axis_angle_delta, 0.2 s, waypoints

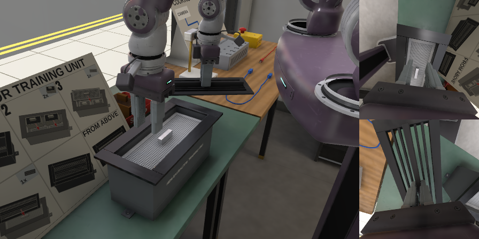R 315 -236 150, -1 0 -100, -26 96 0, 12. L 412 114 201, 0 -1 -100, 93 -37 1, 34. Base. Camera 280 647 549, 11 -84 -52, -99 -15 4

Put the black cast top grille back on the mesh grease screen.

right position: 0.5 1.6 4.7; rotation: 0.01 0.01 1.00 7.5; gripper: 0.0
left position: 1.9 5.1 0.8; rotation: 0.98 -0.18 -0.02 0.5
base: 0.0 0.0 0.0
